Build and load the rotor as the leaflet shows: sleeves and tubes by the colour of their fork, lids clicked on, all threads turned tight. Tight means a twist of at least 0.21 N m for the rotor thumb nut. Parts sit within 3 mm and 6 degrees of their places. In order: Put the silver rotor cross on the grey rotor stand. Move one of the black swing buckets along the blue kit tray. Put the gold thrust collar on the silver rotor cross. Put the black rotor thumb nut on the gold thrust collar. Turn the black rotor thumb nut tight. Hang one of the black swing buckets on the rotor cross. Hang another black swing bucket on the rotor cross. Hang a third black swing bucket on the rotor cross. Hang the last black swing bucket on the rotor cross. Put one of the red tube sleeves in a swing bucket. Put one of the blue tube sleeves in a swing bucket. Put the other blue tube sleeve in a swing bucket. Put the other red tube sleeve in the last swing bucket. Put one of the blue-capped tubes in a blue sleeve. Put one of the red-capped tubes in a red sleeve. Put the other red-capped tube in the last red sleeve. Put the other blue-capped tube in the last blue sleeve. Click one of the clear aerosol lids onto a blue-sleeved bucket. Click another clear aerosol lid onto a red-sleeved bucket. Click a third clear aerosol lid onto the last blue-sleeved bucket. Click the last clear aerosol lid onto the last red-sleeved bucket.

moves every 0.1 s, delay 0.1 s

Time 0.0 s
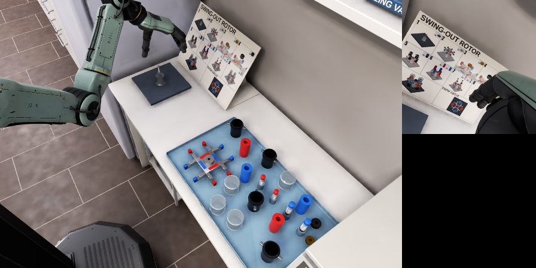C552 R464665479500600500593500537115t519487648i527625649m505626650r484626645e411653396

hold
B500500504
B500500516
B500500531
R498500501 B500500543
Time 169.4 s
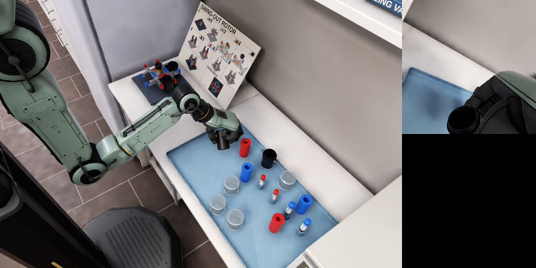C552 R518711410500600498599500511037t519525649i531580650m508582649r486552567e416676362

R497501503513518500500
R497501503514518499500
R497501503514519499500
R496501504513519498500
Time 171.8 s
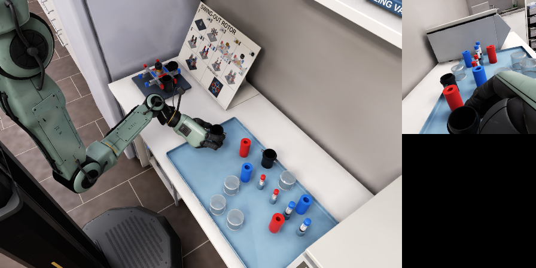C552 R513720421569564533543500410037t519525649i531580650m508582649r486552567e412676357

R502513500495500506500
R502513500
R501510500
hold
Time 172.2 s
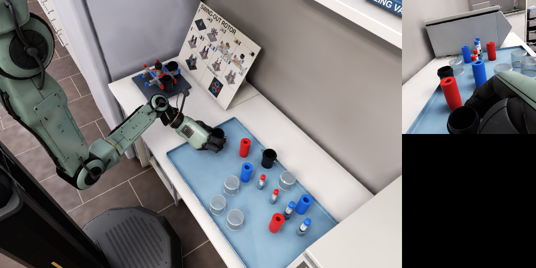C552 R514725421566569530543498410037t519525649i531580650m508582649r486552567e414676359

hold
Rt502512498i499493498m500494498
Rt501504499i500498499m500498499
Rt500499500i500501500m500501500
hold
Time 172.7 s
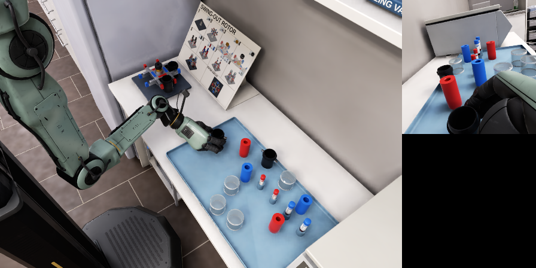C552 R514726421566569530543498410039t519523648i531581650m509583649r486552567e414676359

Ri500501500m500501500
Rt500499500i500501500m500501500
Rt500498500i500503500m500503500
Rt500494500i500509500m500507500r500499503
Rt500492500i500513500m500510500r501497507
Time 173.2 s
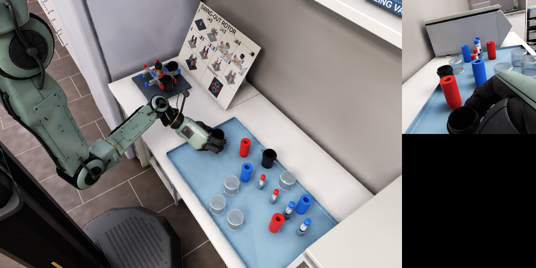C552 R514726421566569530543498410044t519521649i531584650m509586650r486552567e414676359

Rt500491500i500513500m500511500r501497508
Rt500490500i500511500m500511500r500498507
Rt500491500i500510500m500510500r500500505
Rt500495500r500500503
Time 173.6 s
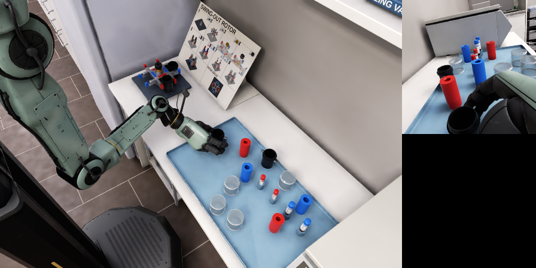C552 R514726421566569530543498410074t519508649i531602650m509601650r486548578e414676359

Rt500499500r500500502
hold
hold
R500490500
R500479499500499501500
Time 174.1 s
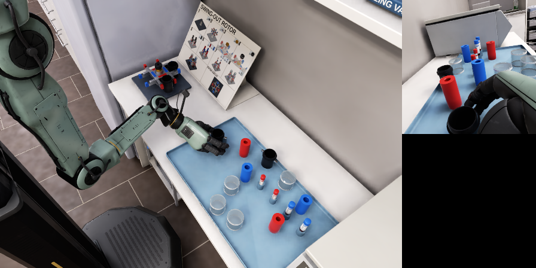C552 R514725421566569530543498410078t519507649i531605650m509604650r486548580e414676359

R501476498499493504500
R502479498499486507500
R503485499498481508500
R503490499497479509500
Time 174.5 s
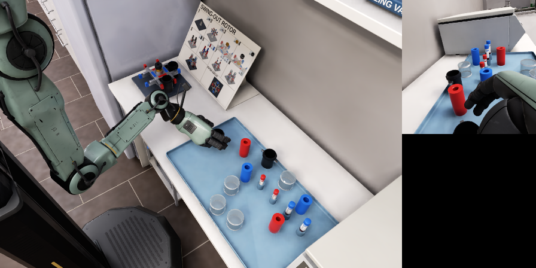C552 R514715421552575540559501419078t519507649i531605650m509604650r486548580e409676354

R503493499497479509500
R503494499496479508500
R502495499496479507500
R502495500495480507500
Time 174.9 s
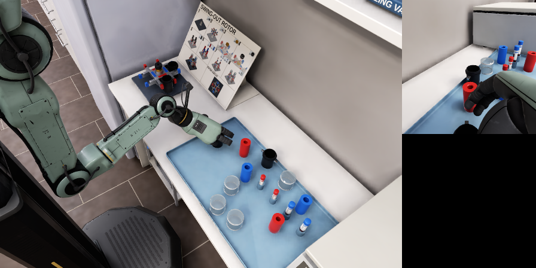C552 R514713421527583548582507443078t519507649i531605650m509604650r486548580e405676353

R503495500494479507500
R504496501493478507500
R504496501492478506500
R503496501491476506500
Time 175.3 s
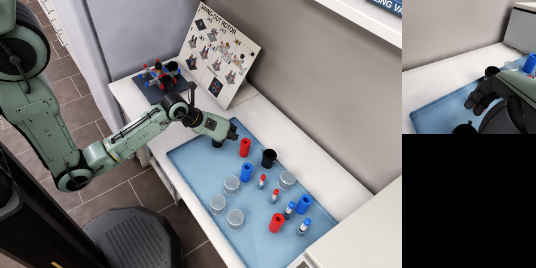C552 R514712421505589545594511467078t519507649i531605650m509604650r486548580e408676357

R502495502491475506500
R502495502490475505500
R503496502490475504500
R502496503489474504500
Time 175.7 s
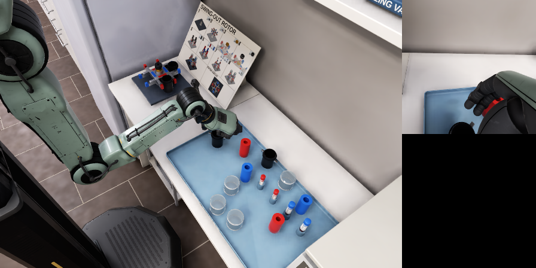C552 R514710421481594527598518507078t519507649i531605650m509604650r486548580e421676364

R501496504489474503500
R501496504489475501500
R501496503490475500500
R500496503490475500500
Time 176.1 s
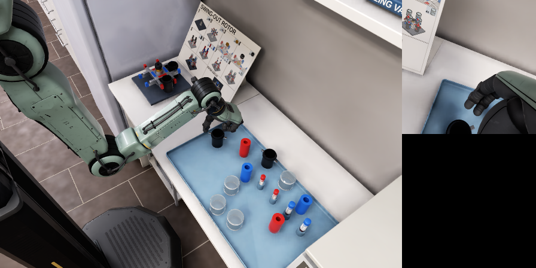C552 R514708421473596501588524541078t519507649i531605650m509604650r486548580e432675369

R500496503491477499500
R500497503492481498500
R499498502494486498500
R499499501497491499500
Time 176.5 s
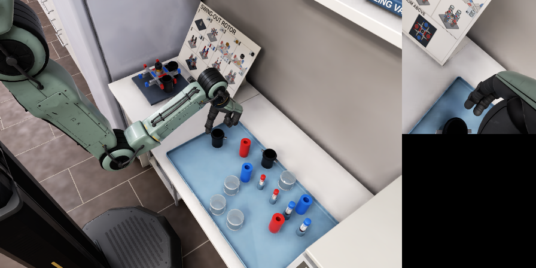C552 R514707422478596482573528562078t519507649i531605650m509604650r486548580e437674372

hold
hold
hold
R499509500500494501500t500502500i500499500m500498500
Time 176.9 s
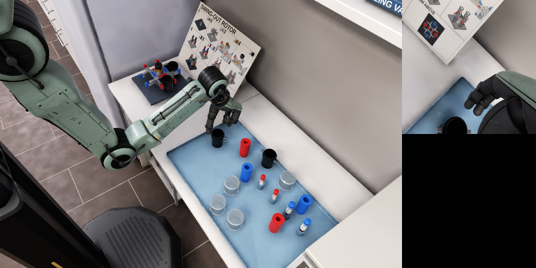C552 R515707422479596481571528564078t519507649i531605650m509604650r486548580e437674373

R499518501500488501500t500505500i500496500m500495500
R499521501500491501500
R499521501t500505500i500496500m500496500
R500518500t500502500i499499500m500499500
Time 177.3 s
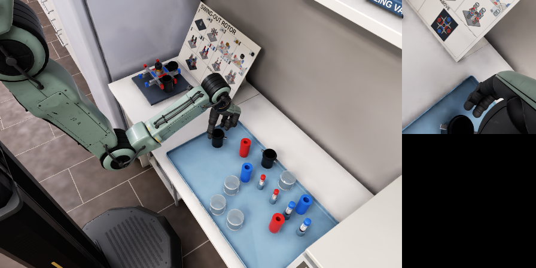C552 R514716422480595478563530572069t519512649i531601650m509599650r486548580e436674372

R500513500t501508500i499496500m499496500r500500498
R499507500t501500500i500500499m499500500r500500501
Rt500506500i500496500m500497500r500500499
Rt500497500i501500500m500501500r500500501
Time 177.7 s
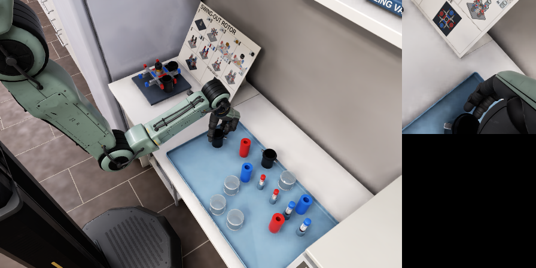C552 R514719422480595478563530572063t520516649i531599650m508598650r486548579e435674372

R500500500
Rt500501500i500498500m500498500
Rt500505500i500495500m500495500
hold
Rt500504500i500495500m500495500
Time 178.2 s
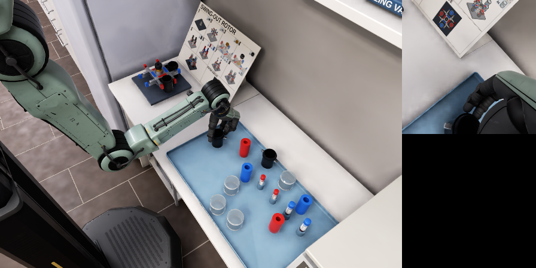C552 R514719422480596478563530572057t520518649i531594650m508594650r486548580e435674372

Rt500504500i500495500m500495500
Ri500495500m500495500
Rt500504500i500495500m500495500
Rt499504500i500495500m500495500
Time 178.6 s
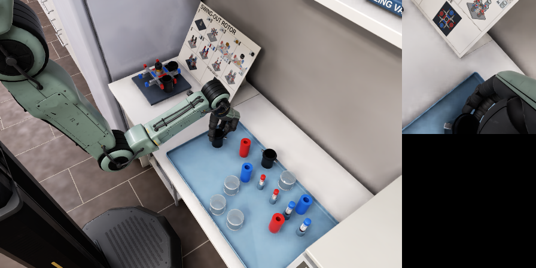C552 R514719422480596478563530572047t520522649i531588650m508588650r486548580e435674372

Rt499504500i500495500m500495500
Rt500501500i500499500m501500500
Rt501506499i499498499m500499499r500500499
Rt501511498i499496499m500496498r500500496
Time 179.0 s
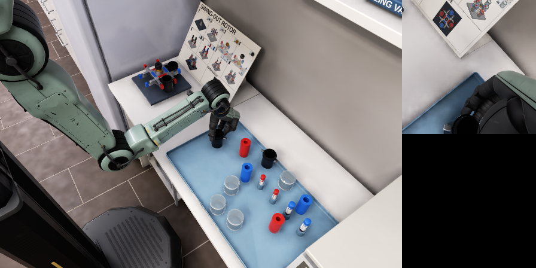C552 R514719422480596478563530572043t519523649i531585650m508585650r486548580e435674372

R500498500t501513497i499494499m500494498
R498485504500499500500r500500496
R494471510500497500500t501512498i499493499m500493498r500500497
R484467524500494500500r500500497
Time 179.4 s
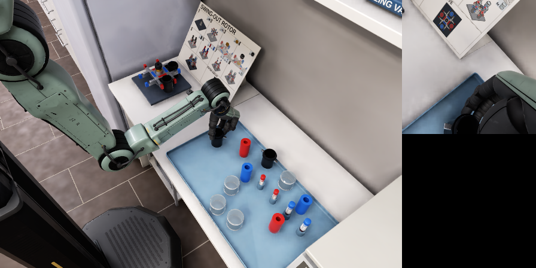C552 R514717422480595478562530572040t520526648i531585650m508586650r486548575e436674372

R474471538500491500500r500501497
R469477545500489500500
R468481547500488501500t501513498r500501497
R467484548500487501500
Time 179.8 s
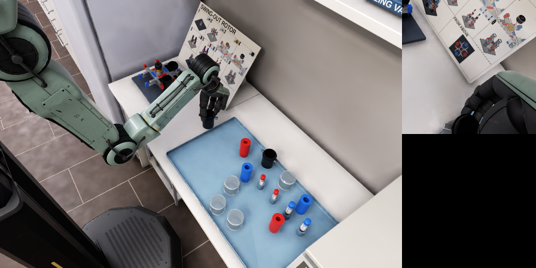C552 R502703440485596475551529581040t520526649i531585650m508585650r486549571e437673379

R467486549500487500500r500501497
R467487549500488501500
R467487549501488501500
R467487549501488501500r500501499
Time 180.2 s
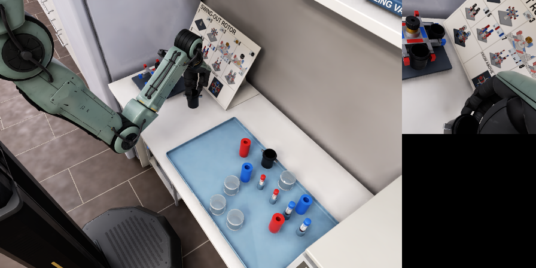C552 R489697458489595472536530588040t520526649i531585650m508585650r486550568e438671387

R467487548501488501500
R467486548501487500500
R467486549501487500500
R466486549501488500500
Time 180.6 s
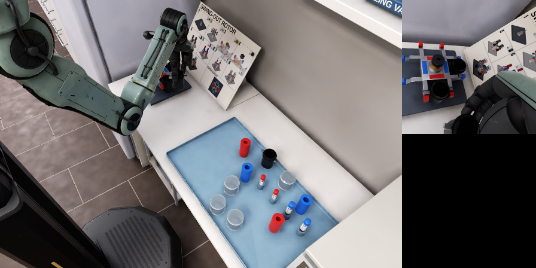C552 R472691482495595470516530594040t520526649i531585650m508585650r486551567e438664405

R467487549501488501500
R467488548501488501500
R467489548501488500500
R466495549501487500500
